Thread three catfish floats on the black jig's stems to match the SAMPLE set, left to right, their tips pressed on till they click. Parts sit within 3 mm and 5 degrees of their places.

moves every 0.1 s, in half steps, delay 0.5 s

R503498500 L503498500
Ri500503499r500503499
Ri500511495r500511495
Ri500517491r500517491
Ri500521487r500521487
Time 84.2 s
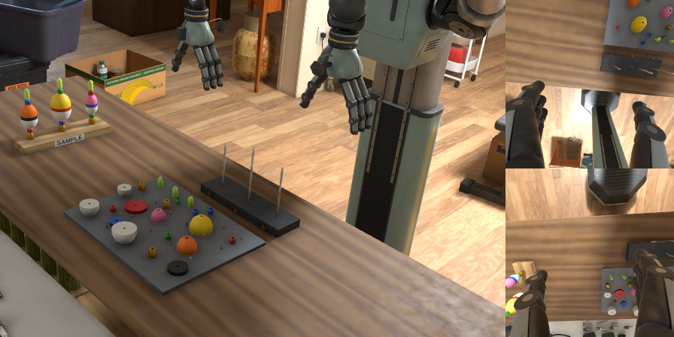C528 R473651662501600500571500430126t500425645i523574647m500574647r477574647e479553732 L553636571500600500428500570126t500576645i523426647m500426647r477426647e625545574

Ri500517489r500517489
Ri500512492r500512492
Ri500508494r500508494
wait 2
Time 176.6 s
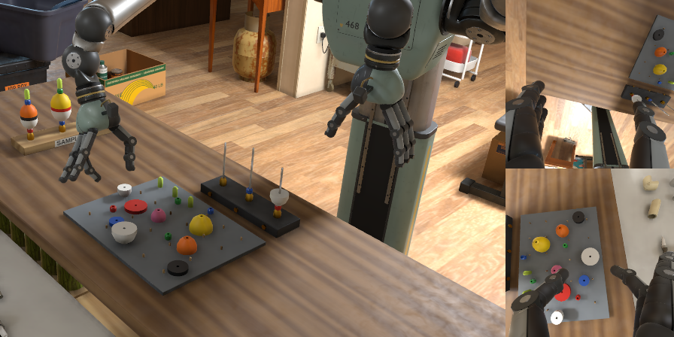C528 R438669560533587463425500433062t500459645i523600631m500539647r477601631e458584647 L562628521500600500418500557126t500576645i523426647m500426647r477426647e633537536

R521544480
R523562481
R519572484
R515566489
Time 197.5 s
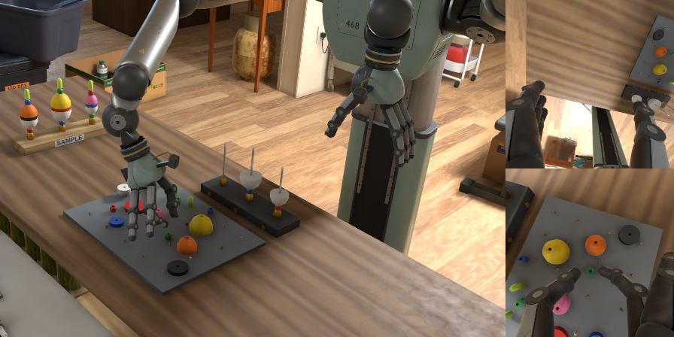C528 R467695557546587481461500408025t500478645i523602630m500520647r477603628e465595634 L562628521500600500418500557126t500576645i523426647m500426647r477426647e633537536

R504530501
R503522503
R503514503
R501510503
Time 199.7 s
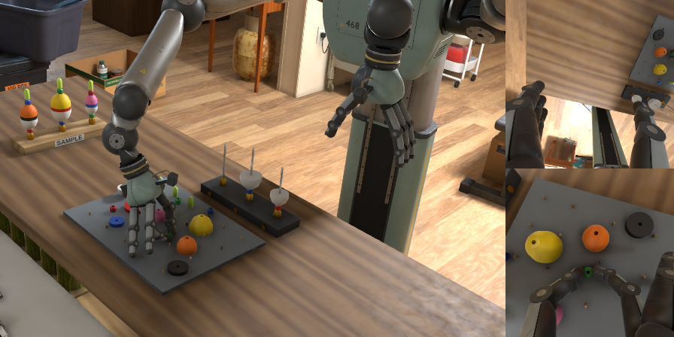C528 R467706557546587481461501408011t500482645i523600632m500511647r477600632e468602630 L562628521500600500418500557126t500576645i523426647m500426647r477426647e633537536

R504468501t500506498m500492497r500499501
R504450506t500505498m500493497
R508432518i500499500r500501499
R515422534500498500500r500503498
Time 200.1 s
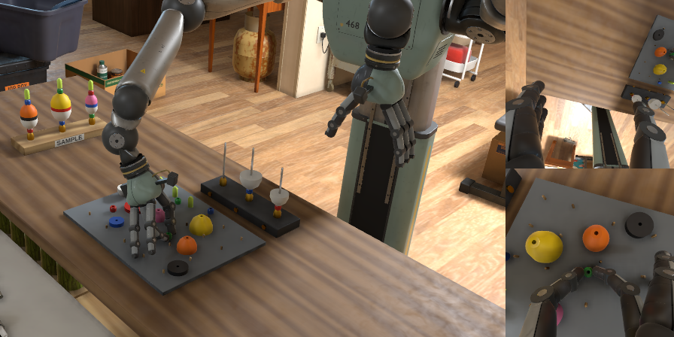C528 R467706557546587481461501408011t500483646i523595636m500511647r477594637e468602630 L562628521500600500418500557126t500576645i523426647m500426647r477426647e633537536

R522418552498494499500i500499500e465442561
R528422569501490498500
R533426580501488498500
R536432583501488498500
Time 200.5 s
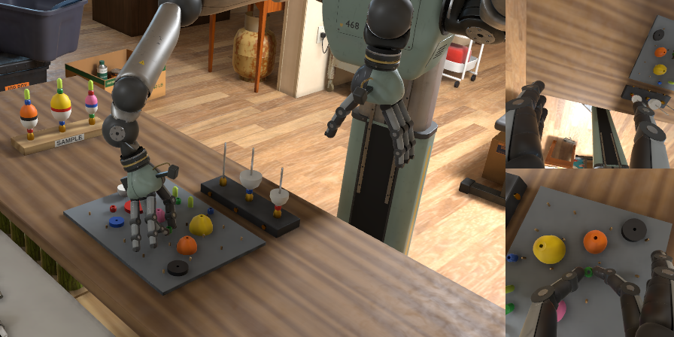C528 R467700557546587481461500408010t500483646i523591638m500512648r477593638e466598633 L562628521500600500418500557126t500576645i523426647m500426647r477426647e633537536

R537438586501488498500t500506498m500492497
R539448591501488498500i500499501m500491497
R541466598503488499500i500498502r500499500e492480581
R542484601503490499500i500497502e496490580
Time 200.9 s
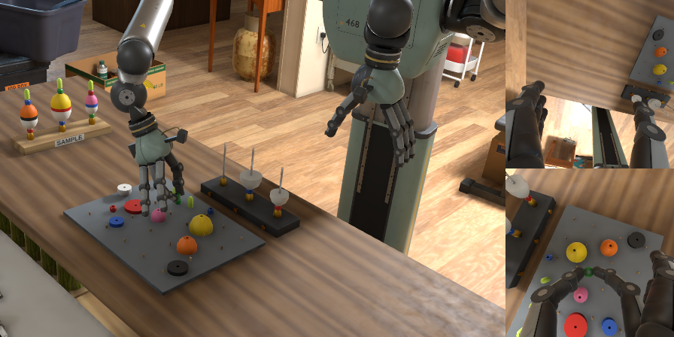C528 R471683568546587482464500407011t500483646i523590638m500512647r477594637e458586648 L562628521500600500418500557126t500576645i523426647m500426647r477426647e633536536

R543494599501492498500e503502579
R539496591
R533498575
R526498560m500492497
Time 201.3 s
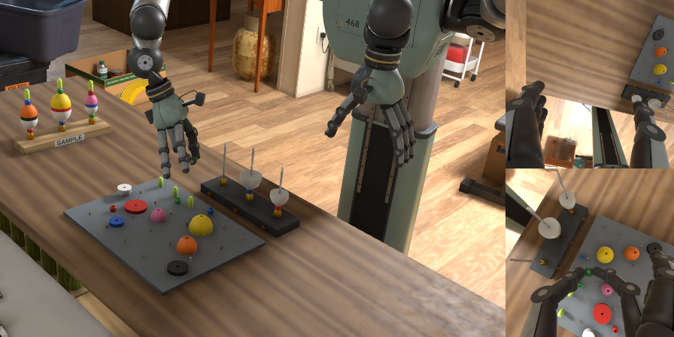C528 R479670587548587486472499404010t500483646i523590638m500512647r477595636e454579667 L562628521500600500418500557126t500576645i523426647m500426647r477426647e633536536

R519498540t500505498i500502499m500493497r500506496
R513498522
R506498511i500503498
R503498503r500504497
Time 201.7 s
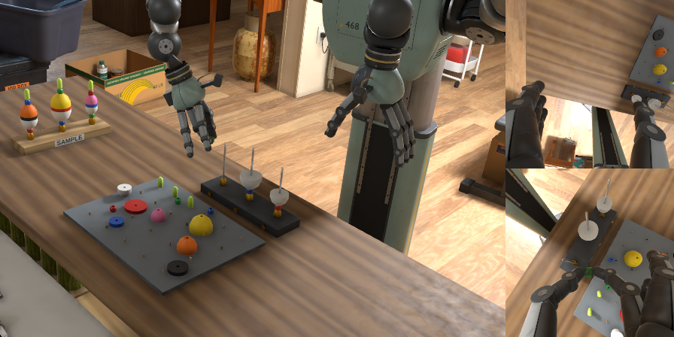C528 R487668608549587488478499403010t500483646i523587640m500511647r477589640e454579687 L562628521500600500418500557126t500576645i523426647m500426647r477426647e633537536

hold
hold
R512502498502500501500
R519506495
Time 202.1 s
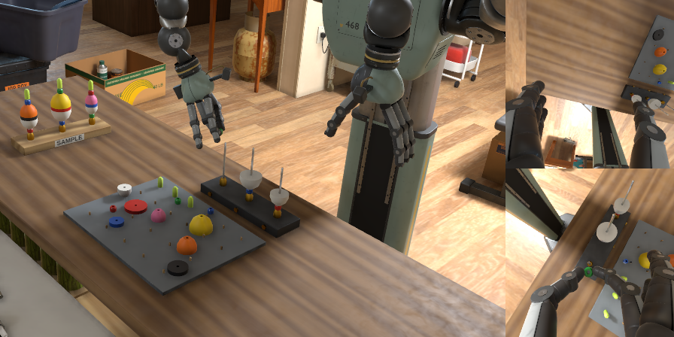C528 R491668617549586489478500403011t500483646i523588640m500512647r477592638e456581696 L562628521500600500418500557126t500576645i523426647m500426647r477426647e633537536

R522512494
R519516495503500499500
R512516496
R505514498
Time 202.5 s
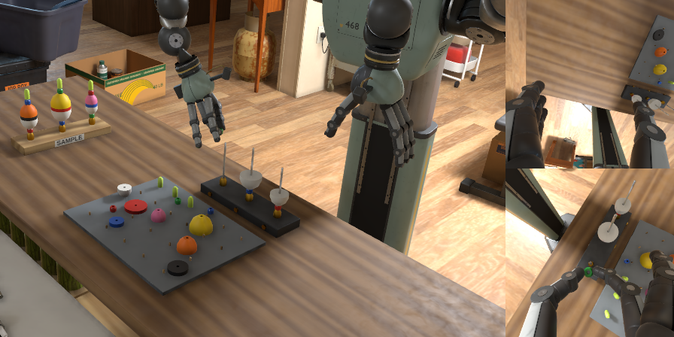C528 R491668617549586489478500402011t500483646i523590638m500512647r477596635e456581697 L562628521500600500418500557126t500576645i523426647m500426647r477426647e633537536

R502514501
R501514503
R502518501
R504526501e497502486
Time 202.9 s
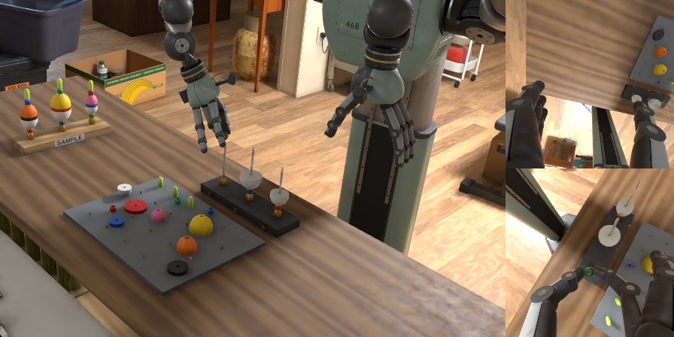C528 R495671616549586491478502402011t500483646i523590638m500512647r477596635e455582693 L562628521500600500418500557126t500576645i523426647m500426647r477426647e633537536

R504538501
R502548501
R504560501
R502564501
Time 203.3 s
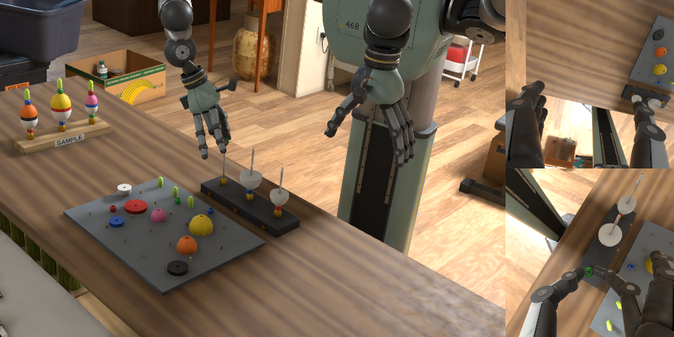C528 R495674616549586491478502402011t500483646i523590638m500512647r477596635e455583692 L562628521500600500418500557126t500576645i523426647m500426647r477426647e633537536

R504558501
R504548501
R504532501
R504518501
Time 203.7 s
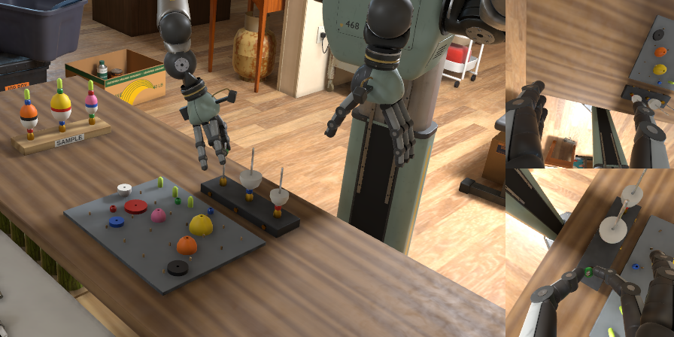C528 R495683616550586491478502402011t500483645i523590638m500512647r477596635e454585689 L562628521500600500418500557126t500576645i523426647m500426647r477426647e633537536

R504508501
hold
hold
Rt500502499m500496499
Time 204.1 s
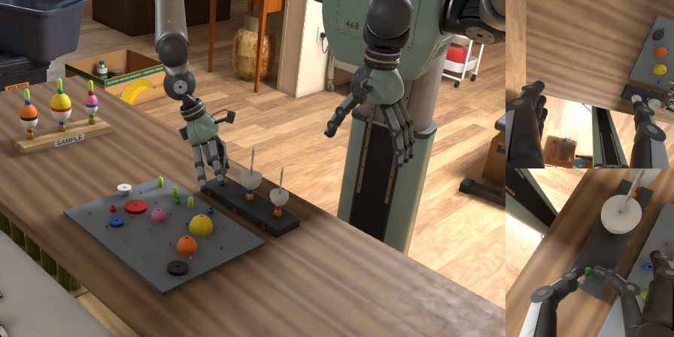C528 R495695616550586491478502402011t500483645i523590638m500512647r477596635e454590684 L562628521500600500418500557126t500576645i523426647m500426647r477426647e633537536

Rt500499500m500499500
Rm500501500
Rt500499500
Rt500499500m500501500
R502498501t500498500m500501500
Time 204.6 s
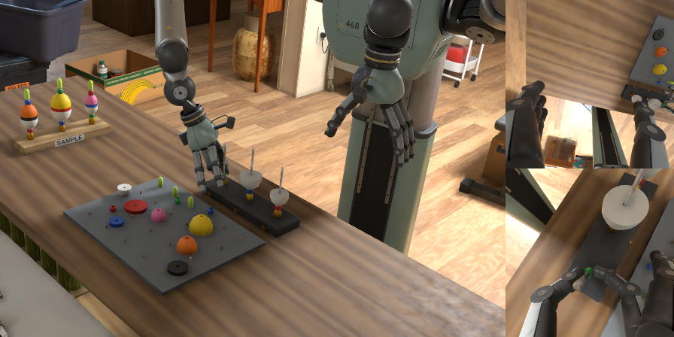C528 R495698616549586491478502402011t500483645i523590638m500512647r477596635e454591683 L562628521500600500418500557126t500576645i523426647m500426647r477426647e633537536

Rt500495500i500501500m500505500e499492491
Rt500496500i500506496m500506500r500503497
Rt500498499i500509494m500505499r500505496
Rt500501499i500509493
R502492501i500507494
R502480501t500501500r500504496
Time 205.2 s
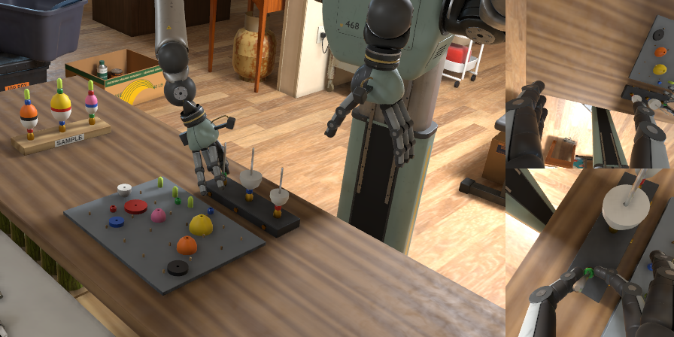C528 R496698616549586491478502402014t500481645i523590638m500514647r477596635e454591683 L562628521500600500418500557126t500576645i523426647m500426647r477426647e633537536

R502462501i500504496
R502444501i500504496r500503497
R502426501r500503498
R498410499r500502498
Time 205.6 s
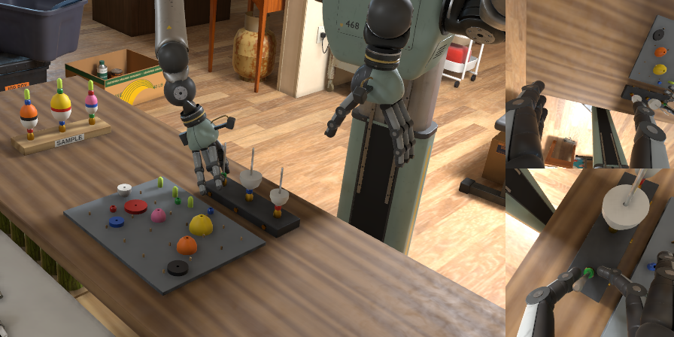C528 R495698616549587491478502402022t500478645i523599633m500519647r477598633e454590683 L562628521500600500418500557126t500576645i523426647m500426647r477426647e633537536

R484408496t500496500m500504500r500503497
R459416490t500492500i500504496m500507500
R433444484500502500500t500490500m500510500e500472496
R412474478500506500500
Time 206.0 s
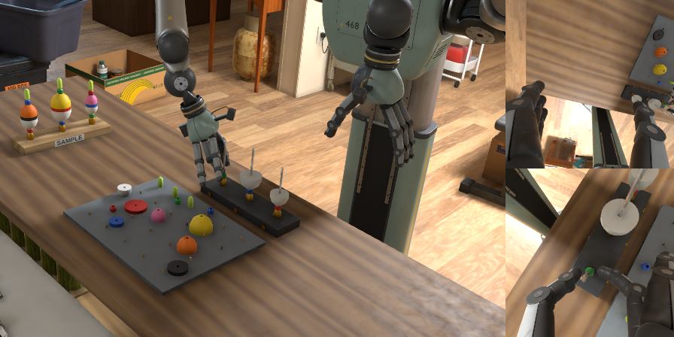C528 R495691616549586491478502402022t500479645i523599633m500519646r477599633e454587686 L562628521500600500418500557126t500576645i523426647m500426647r477426647e633537536

R402498476502510501500
R402512476500514500500i500504496
R403520479499518502500
R405528480499518502500
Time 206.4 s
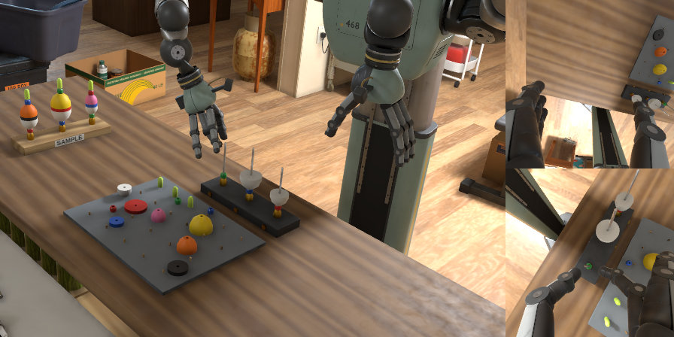C528 R491672615549587490478502403028t500477645i523598633m500522646r477602630e455582692 L562628521500600500418500557126t500576645i523426647m500426647r477426647e633537536

R409536479499518502500i500506494
R415546481499520502500e496512451
R420554484499518502500e495518447
R427558484499516502500i500504496
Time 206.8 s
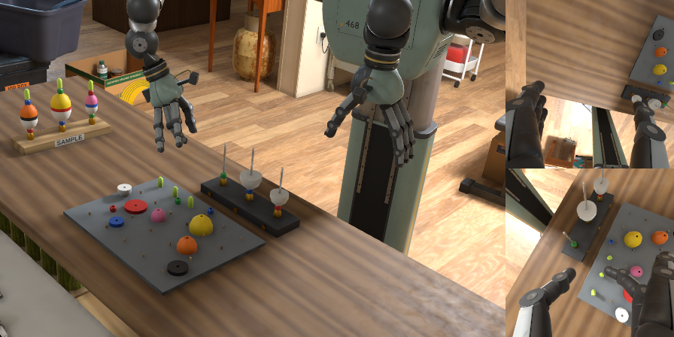C528 R470670610549586486470501404042t500470645i523598633m500530646r477602629e454579688 L562628521500600500418500557126t500576645i523426647m500426647r477426647e633537536

R443556486499512502500
R462550492
R482540497501504503500
R494528500
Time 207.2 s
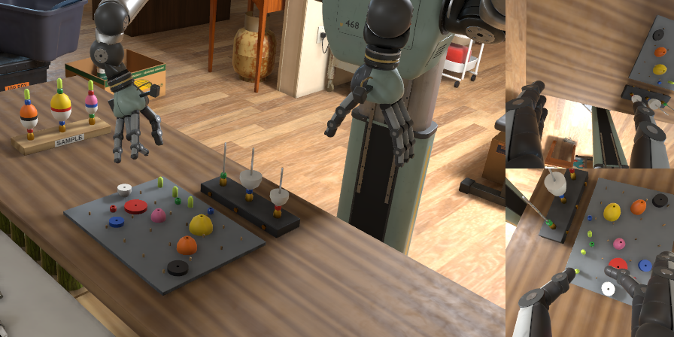C528 R450678605546586479457501410043t500469645i523599633m500530646r477602629e453582679 L562628521500600500418500557126t500576645i523426647m500426647r477426647e633537536

R500514500i500504496
hold
hold
hold
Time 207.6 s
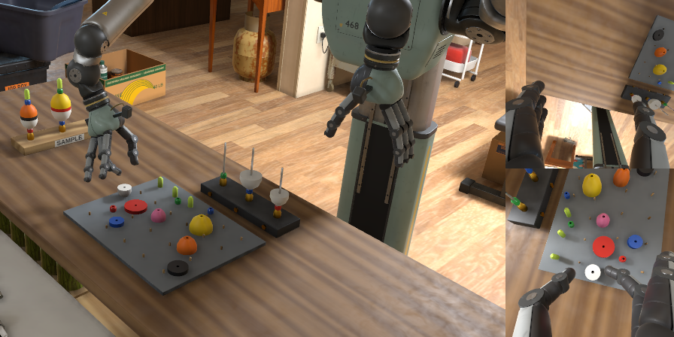C528 R437690602544586475450501414043t500469645i523599633m500530646r477602629e454589668 L562628521500600500418500557126t500576645i523426647m500426647r477426647e633537536

R502498501i500504496
R504500501
R506510500
R508520501
